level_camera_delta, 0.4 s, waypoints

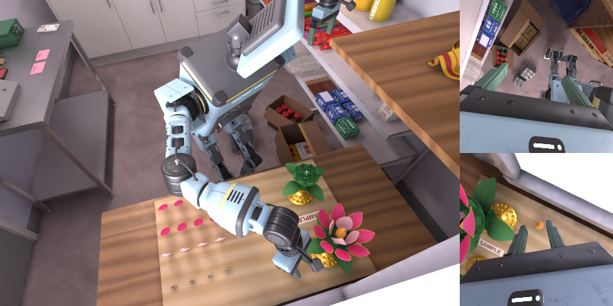R 147 760 148, 32 92 -24, -60 0 -80, 38. L 331 549 974, 0 100 0, -76 0 -65, 110. Base. Camera 890, -6 81 59, 100 7 0

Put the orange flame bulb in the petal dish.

R500587497500500500500 L500500500
